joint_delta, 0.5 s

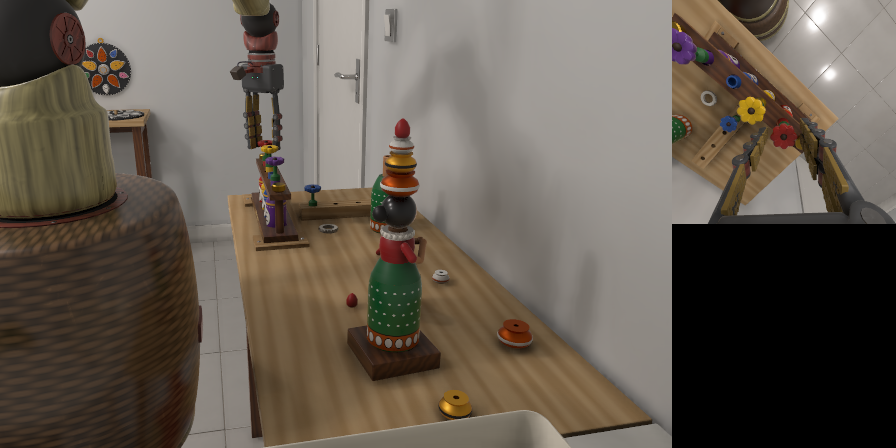R joints -64 40 23 63 -1 53 19, 353 658 171, 1 1 -100, -71 70 -1, 52. Torso joints 257. Camera 238 -721 450, 19 92 -34, 98 -20 1

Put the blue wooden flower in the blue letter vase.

R502485494504501517495500
